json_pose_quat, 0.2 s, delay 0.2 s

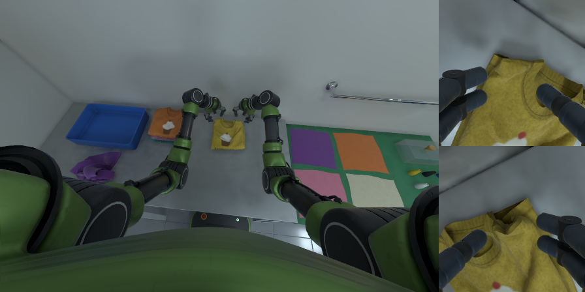R 668 -73 81, 18 14 -97, -32 -93 -19, 45, tips 0 -32 146, 12 30 147, -12 31 147. L 660 75 82, 18 -13 -97, 37 -91 19, 45, tips 0 32 145, 12 -31 147, -12 -30 147. Base. Head 5 62. Camera 99 6 784, 46 4 -88, 9 -100 0
{"right": {"position": [0.668, -0.073, 0.081], "rotation": [0.084, -0.979, 0.170, -0.076], "gripper": 0.045, "thumb": [0.000, -0.032, 0.146], "index": [0.012, 0.030, 0.147], "middle": [-0.012, 0.031, 0.147]}, "left": {"position": [0.660, 0.075, 0.082], "rotation": [0.082, 0.973, 0.199, 0.078], "gripper": 0.045, "thumb": [0.000, 0.032, 0.145], "index": [0.012, -0.031, 0.147], "middle": [-0.012, -0.030, 0.147]}, "base": [0.000, 0.000, 0.000], "head": [0.089, 1.083]}

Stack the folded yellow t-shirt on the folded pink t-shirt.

{"right": {"position": [0.641, -0.078, 0.067], "rotation": [0.083, -0.992, 0.080, -0.041], "gripper": 0.046, "thumb": [0.000, -0.032, 0.145]}, "left": {"position": [0.634, 0.075, 0.067], "rotation": [0.082, 0.990, 0.109, 0.046], "thumb": [0.000, 0.032, 0.146], "middle": [-0.012, -0.031, 0.147]}}
